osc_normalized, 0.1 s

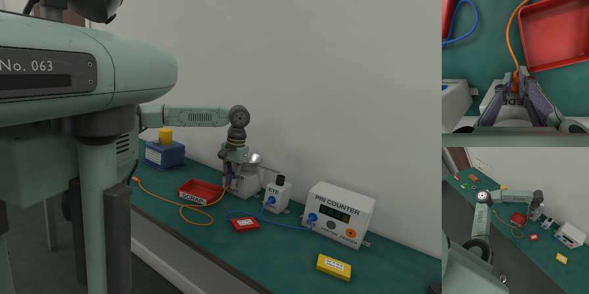R 701 -128 56, 0 0 -100, 26 96 0, 12. Base. Camera -142 -387 472, 89 33 -31, 38 -92 11

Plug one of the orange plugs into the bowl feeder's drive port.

[-0.002, 0.003, 0.000, 0.000, 0.000, 0.000, 0.44, 0.000, 0.000, 0.000]
